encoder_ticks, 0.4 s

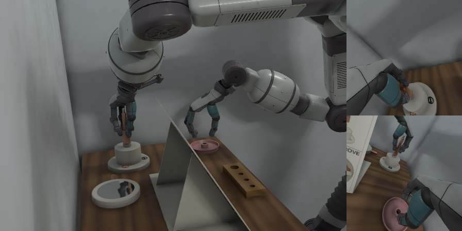R joints 3 16 1 136 8 -83 14, 472 -259 68, 1 0 -100, 100 -7 1, 44, tips 21 26 153, 34 90 155, 9 90 154. L joints 109 20 -116 93 58 -35 51, 733 -112 130, 0 0 -100, -73 68 0, 15, tips 21 -39 153, 34 -77 155, 8 -74 154. Torso joints 509. Base. Camera 386 1074 551, 14 -95 -29, -99 -13 -6
2082,2233,2064,3596,2142,1109,2212,44,21,26,153,34,90,155,9,90,154,3292,2279,725,3101,2704,1650,2628,15,21,-39,153,34,-77,155,8,-74,154,509,0,0,2048

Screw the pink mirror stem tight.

2081,2233,2064,3597,2142,1109,2212,44,21,26,153,34,91,154,9,91,154,3292,2281,725,3103,2701,1652,2625,1,23,-57,148,32,-67,151,8,-66,151,509,0,0,2048
